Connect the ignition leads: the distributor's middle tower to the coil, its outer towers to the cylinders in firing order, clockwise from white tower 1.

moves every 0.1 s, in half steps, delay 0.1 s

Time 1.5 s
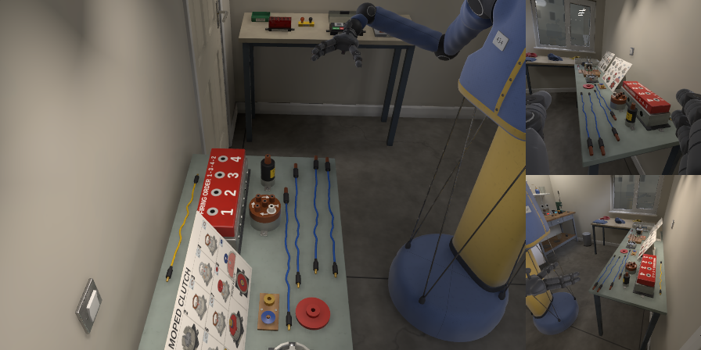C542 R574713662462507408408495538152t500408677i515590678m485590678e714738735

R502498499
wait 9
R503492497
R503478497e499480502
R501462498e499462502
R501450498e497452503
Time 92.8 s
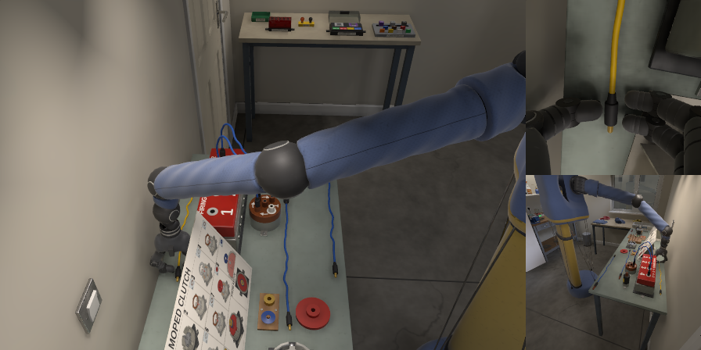C542 R432799471500600494600500506023t500476659i515522660m485522660e514656429

hold
R502496501
R498498501
R498502501498500499500
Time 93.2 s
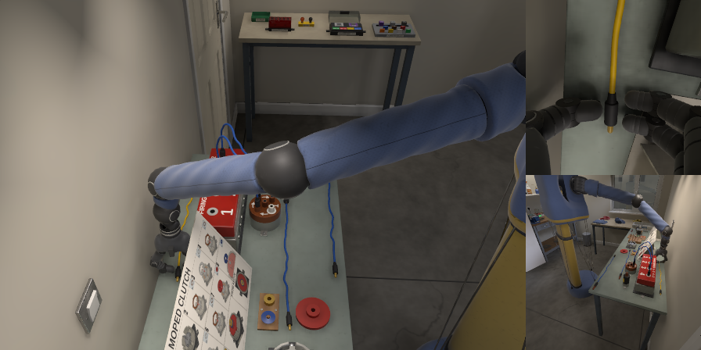C542 R431799471500600494600500506023t500476659i515522660m485522660e514656430

R502504501
R504494501
R504492499500500500500
hold
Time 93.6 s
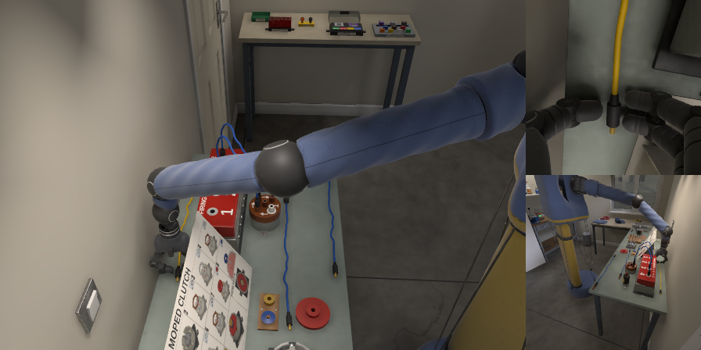C542 R431800471500600493600500506022t500477659i515522660m485522660e514656431

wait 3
R504496501t500501500i500499500m500499500
Rt500505500i500495500m500495500
R504496501
Rt500504500i500495500m500495500
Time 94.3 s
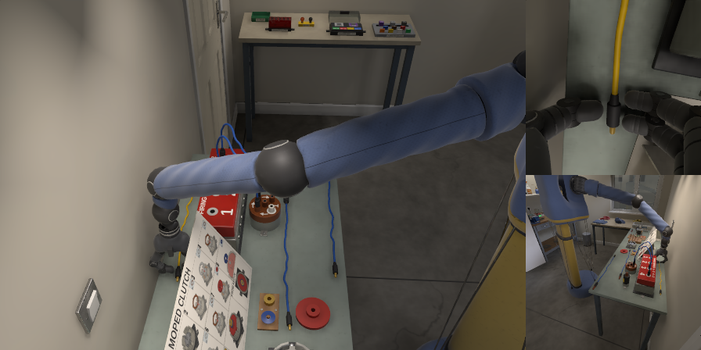C542 R431800471500600493600500506018t500479659i515520660m485519660e514657431

Rt500503500i500495500m500495500
Rt500503500i500495500m500495500
Rt500503500i500495500m500495500
Rt500499500i500495500m500501500
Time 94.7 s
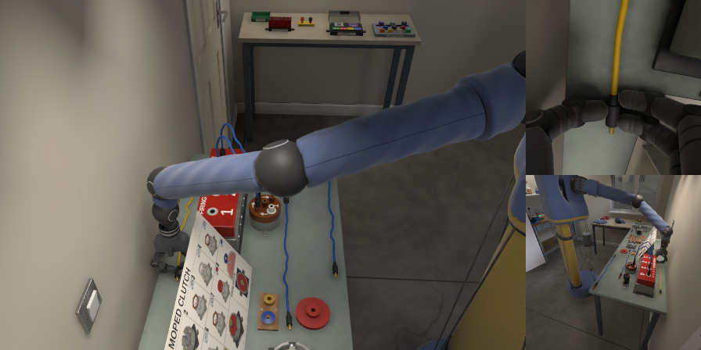C542 R431800471500600493600500506009t500483659i515514660m485515660e514656431

Ri500495500
Rt500500499i500500499m500499499
Rt500510495i500494496m500491496
Rt500519489i500488492m500484492
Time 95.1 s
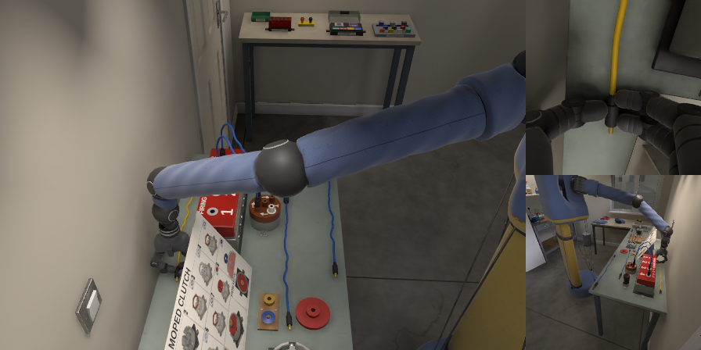C542 R431800471501600493600500506008t500482658i515511660m485514660e514657431

Rt500524485i500482489m500480489
hold
Rt500523484i500481489m500480489
Rm500480488
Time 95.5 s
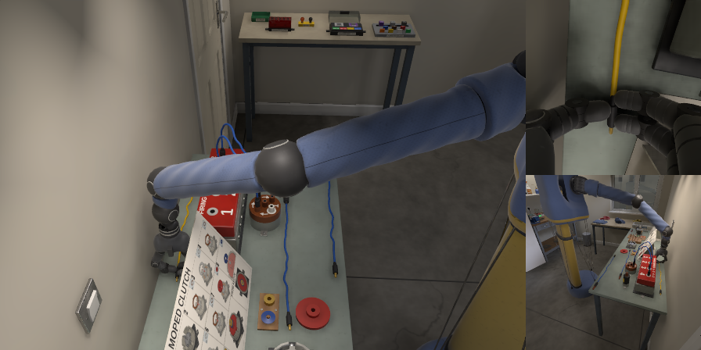C542 R431800471500600493600500506003t500486659i515510660m485512660e514657431

Rt500523483i500481488
Ri500480488m500479488
Rt500520486i500484490m500483490
R506496500t500508493i500496495m500494495
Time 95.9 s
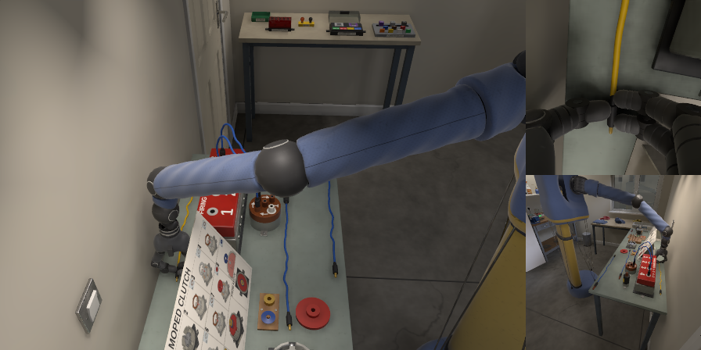C542 R431799471501600493600500506002t500486659i515509660m485511660e514656431

R508498500t500495498i500509499m500507499
Rt500491500i500513500m500511500
R506496500t500489501i500514501m500512501
R506498500t500493501i500508501m500507501
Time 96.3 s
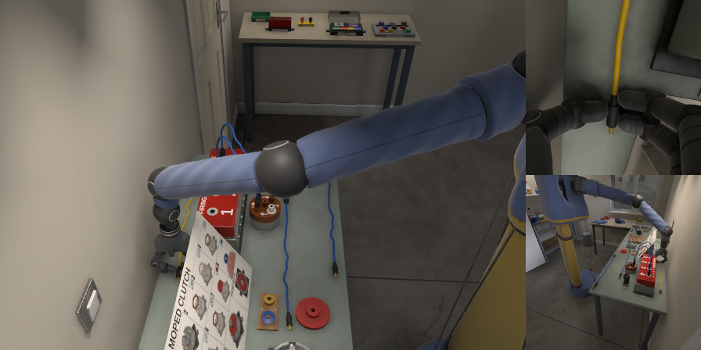C542 R431800471500600493600500506019t500478658i515520660m485520660e514656430

R504500499t500498500i500502500m500502500
R504500499
R504500501i500499500
hold
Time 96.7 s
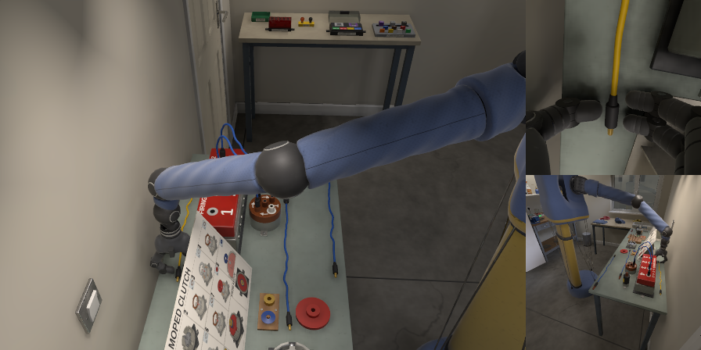C542 R431801471501600493600500506024t500476658i515523660m485523660e514657431

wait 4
R504496499
R505496497
R505500497
R504504499
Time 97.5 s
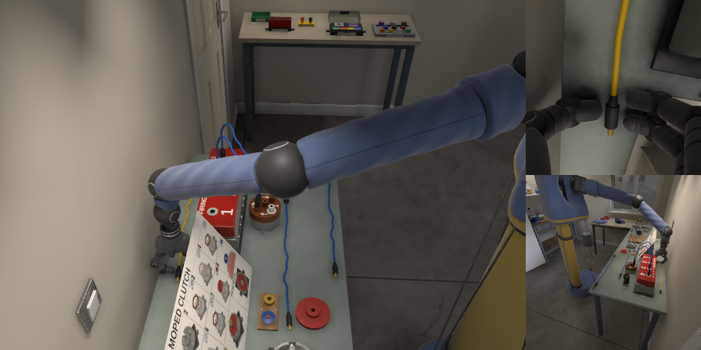C542 R432801471500600493600500506024t500476658i515522660m485523660e514657431

R504506499
R504494501
hold
hold
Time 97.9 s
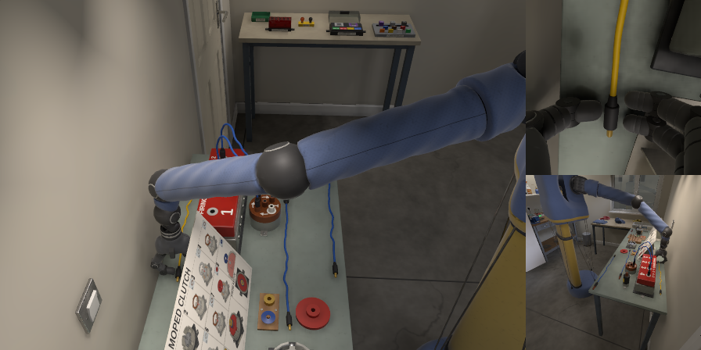C542 R432801471500600493600500506023t500476658i515522660m485523660e514658431

hold
hold
hold
Rt500504500i500495500m500495500
hold
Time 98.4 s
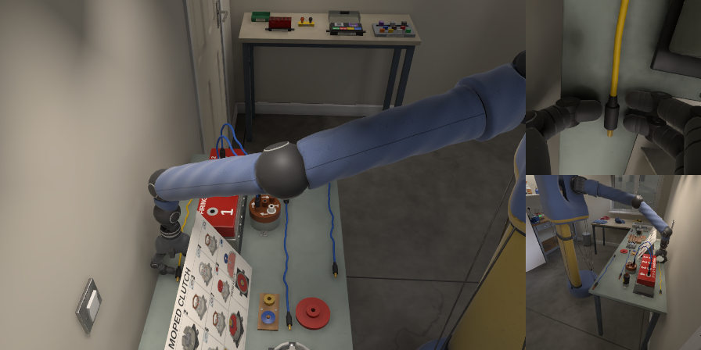C542 R432801471501600493600500506022t500477658i515521660m485522660e514657431

Rt500504500m500495500
Rt500503500i500495500m500495500
Rt500503500i500495500m500495500
Rt500498500m500495500
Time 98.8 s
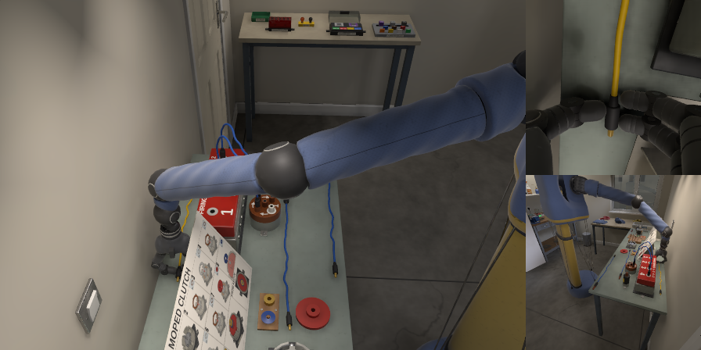C542 R432801471501600493600500506012t500481659i515515660m485516660e514657431

Ri500495500m500501500
Ri500495500
Ri500495500
Rt500507497i500497498m500494497
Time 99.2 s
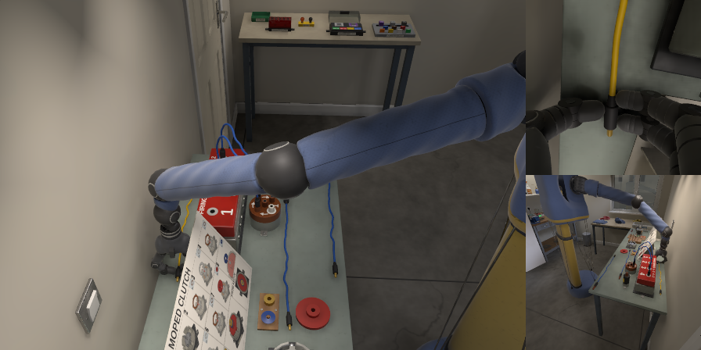C542 R432801471501600493600500506013t500478659i515511660m485517660e514657431

Rt500516492i500491494m500486493
Rt500523486i500484489m500480489
Rt500523486i500482489m500480489
hold
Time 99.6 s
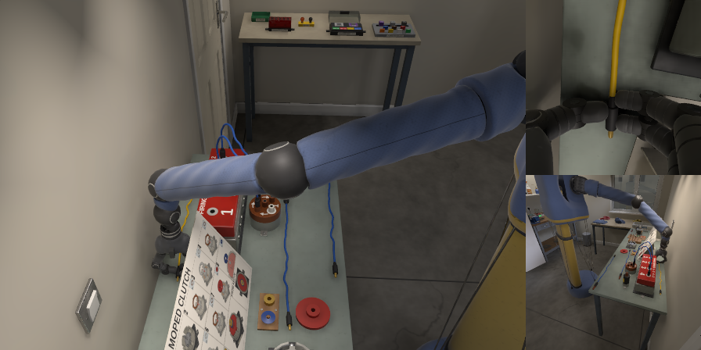C542 R432801471501600493600500506003t500485656i515510659m485512659e514657431

hold
Ri500482489m500481489
Rt500520488
R506492500
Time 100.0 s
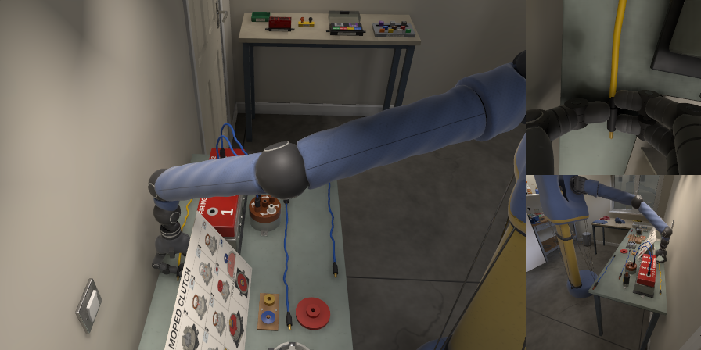C542 R432801471501600493600500506002t500486656i515509659m485512659e514657431

R512484503499498498500
R519472505498498493500
R525454507494496490500
R525436507488492491500
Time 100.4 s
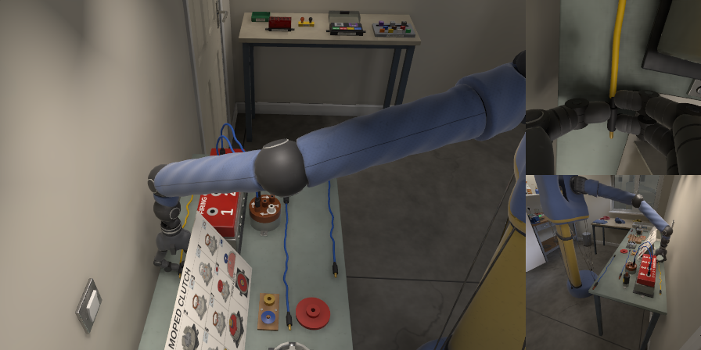C542 R435795472505599491600496508002t500486656i515510659m485512660e513654431

R516418509481484493500
R506404510476476498500
R498400514474470505500
R496398522478468513500
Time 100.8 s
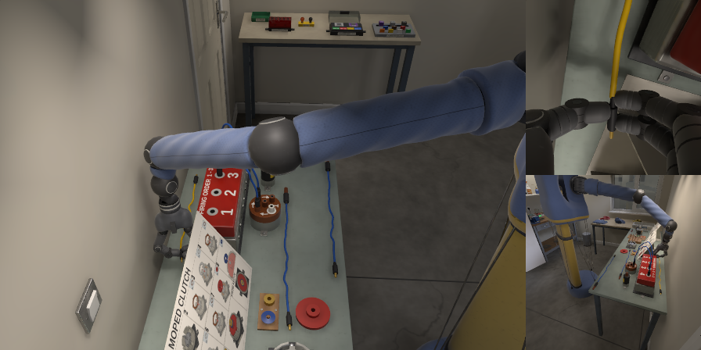C542 R436776474508597476597498525002t500486656i515510659m485512660e510642438

R496400530484472521500
R499404533492482523500
R502406538501494521500
R506406539506502516500
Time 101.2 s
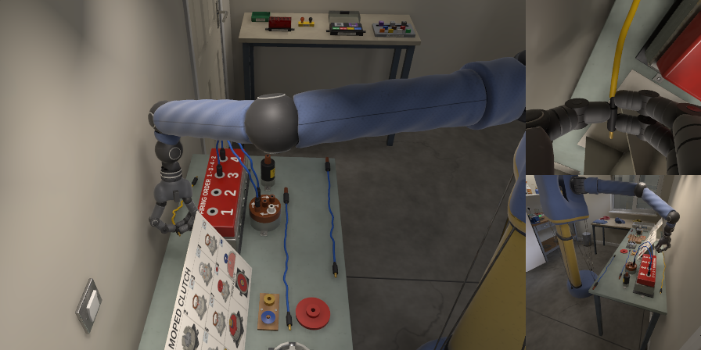C542 R434755481496596471591516538002t500486656i515510659m485512660e509628435

R508402531511508513500
R508400523511512511500
R508400510512516509500
R510400503512518507500
